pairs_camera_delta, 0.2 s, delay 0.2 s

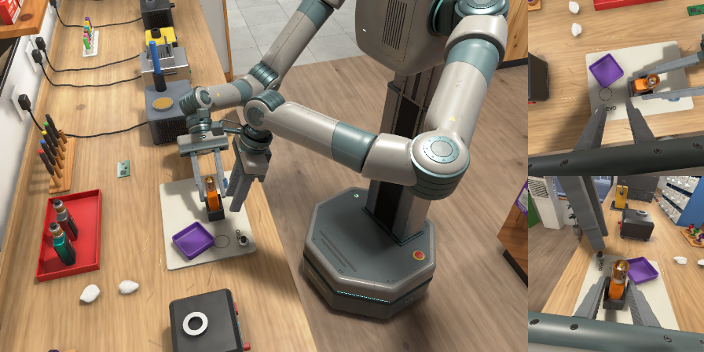R -133 49 1126, 20 96 -20, -98 18 -13, 43. L -73 56 1040, -29 73 62, -23 -68 70, 40. Base. Camera 881, -4 -72 -70

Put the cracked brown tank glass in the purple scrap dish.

R: position x=-1 y=+0 z=+0 rotation rx=+0.0 ry=+0.1 rz=+0.0 | L: position x=-20 y=-53 z=+15 rotation rx=-3.6 ry=-9.5 rz=+15.6 | base forward=+0 left=+0 turn_left=+0.0
